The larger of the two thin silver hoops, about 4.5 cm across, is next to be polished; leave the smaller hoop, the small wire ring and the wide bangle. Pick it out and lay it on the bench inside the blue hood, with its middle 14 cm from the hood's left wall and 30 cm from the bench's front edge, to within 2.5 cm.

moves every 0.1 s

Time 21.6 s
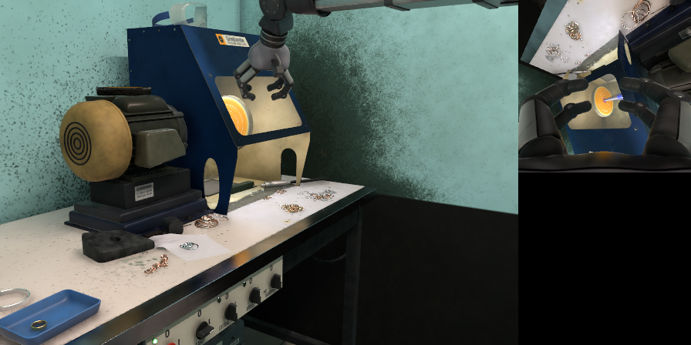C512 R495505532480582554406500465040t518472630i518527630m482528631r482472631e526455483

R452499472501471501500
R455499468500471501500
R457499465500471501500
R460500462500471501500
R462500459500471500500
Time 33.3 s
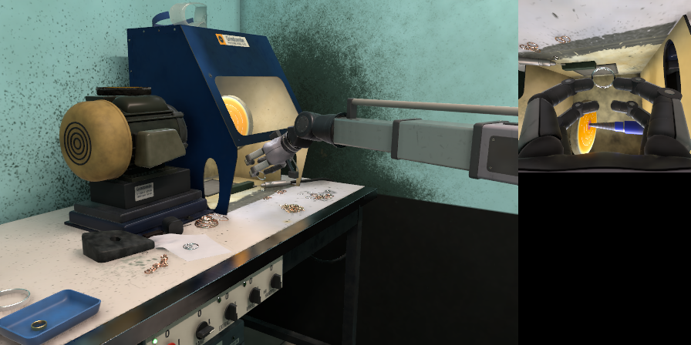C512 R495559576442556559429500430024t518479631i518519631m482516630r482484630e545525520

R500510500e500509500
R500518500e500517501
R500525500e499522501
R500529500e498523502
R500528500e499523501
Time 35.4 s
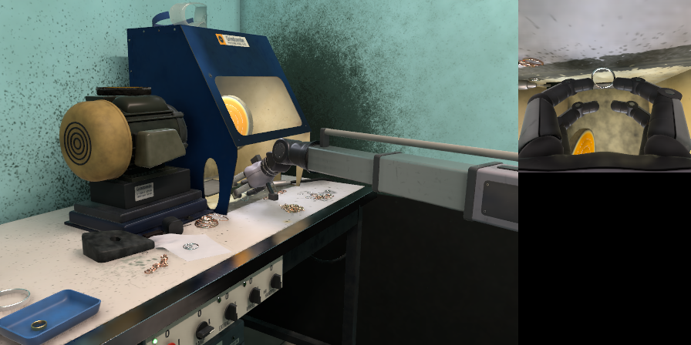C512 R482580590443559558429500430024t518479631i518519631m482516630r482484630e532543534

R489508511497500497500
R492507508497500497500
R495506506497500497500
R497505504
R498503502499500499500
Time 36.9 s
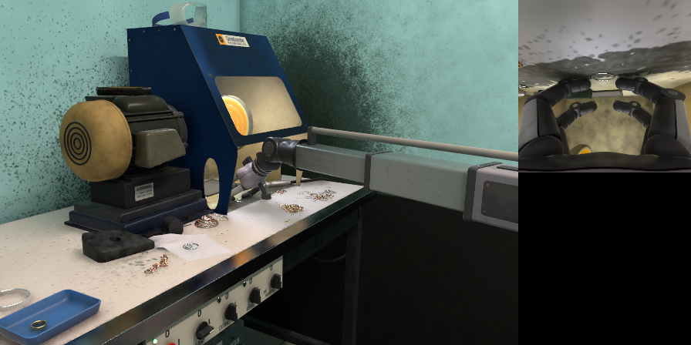C512 R478583594447565554429500430031t518475631i518522631m482520630r482480630e525543541

Rt500496500
Ri500503500
hold
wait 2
R501498498501500501500t500498500i500503500m500503500r500497500
R504493496503500503500
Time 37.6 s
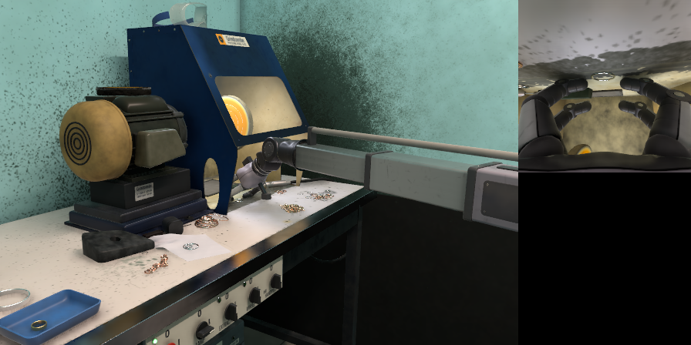C512 R478583594446565554429500430041t518471631i518528631m482528630r482472630e526543541

R508490492505500504500t500497500i500504500m500504500r500496500
R513490487504500504500t500494505i500508508m500508508r500492508
R519491480504500504500t500491511i500509513m500509513r500491513
R526491474504500504500t500489513
R531492470503500503500t500493509i500506507m500506508r500494508
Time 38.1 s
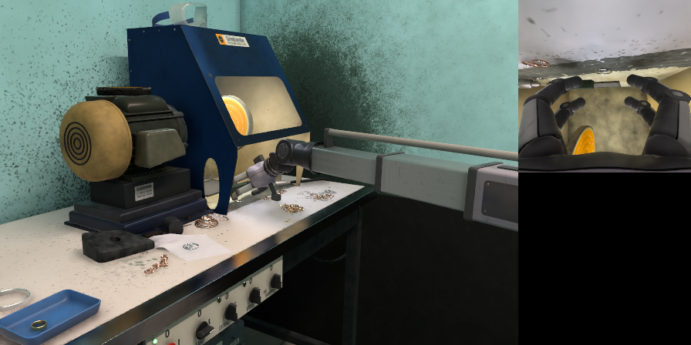C512 R484579587443557559429500430060t518462639i518539640m482539640r482461640e536543529

R532494468502500503500t500494504
R528495471502500502500t500499501
R521498478t500501499
R513499487t500501500
R506500494
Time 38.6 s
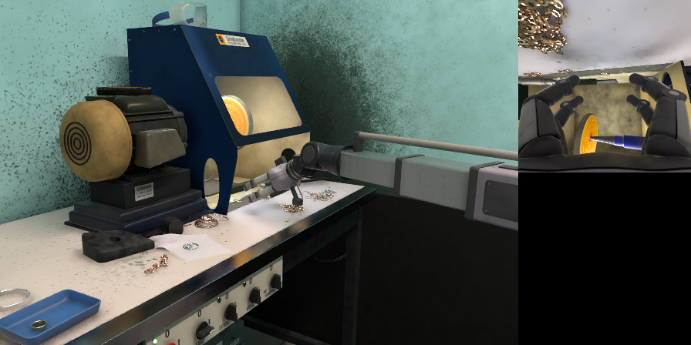C512 R499576573441553561429500430070t518457645i518543645m482543646r482457646e550543515

hold
hold
hold
hold
hold
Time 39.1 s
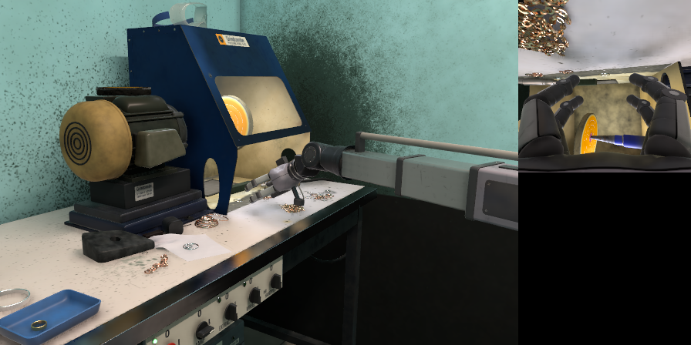C512 R499576572441553561429500430070t518457646i518543645m482543646r482457646e550543515

hold
hold
hold
hold
hold
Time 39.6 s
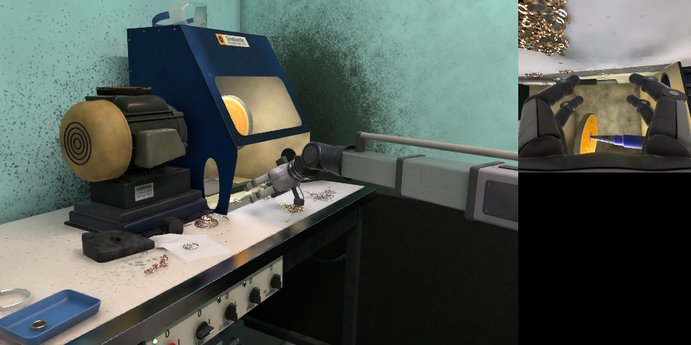C512 R499576572441553561429500430070t518457646i518543645m482543646r482457646e550543515

done
